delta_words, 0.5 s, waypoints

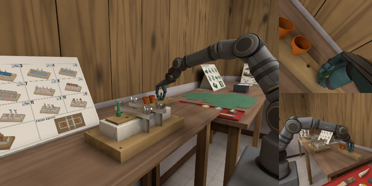R 122 196 903, 0 100 0, -74 0 67, 9, tips 13 28 105, 20 49 106, 6 50 106. Base. Camera 238, 0 18 98, 100 1 0

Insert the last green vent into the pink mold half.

R right 0 close 9t500506498i499496498m499497499 B500500499
